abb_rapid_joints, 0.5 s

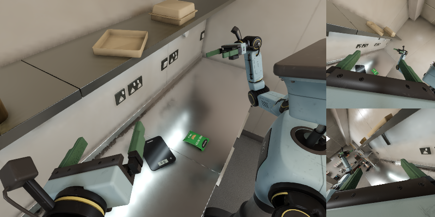R joints 32 50 27 114 -70 81 6, 396 -338 1531, 57 81 -10, 73 -56 -40, 110. L joints 71 56 -2 88 -61 89 3, 413 348 1648, 43 -89 -14, -81 -45 37, 110. Torso joints 537. Camera 228 498 1917, 34 -66 -66, -88 -48 3
T_ROB_R: MoveAbsJ [31.7,50.3,27.2,113.8,-69.9,80.5,6.3], vmax, fine, tool0;
T_ROB_R: g_MoveTo 110.0;
T_ROB_L: MoveAbsJ [71.0,56.3,-1.6,88.5,-60.8,88.7,2.9], vmax, fine, tool0;
T_ROB_L: g_MoveTo 110.0;
Set_torso [537.4];

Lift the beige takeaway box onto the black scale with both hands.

T_ROB_R: MoveAbsJ [30.6,49.6,27.9,114.2,-70.1,80.7,5.7], vmax, fine, tool0;
T_ROB_L: MoveAbsJ [69.2,56.5,-0.7,89.3,-60.6,88.2,2.5], vmax, fine, tool0;
Set_torso [559.6];
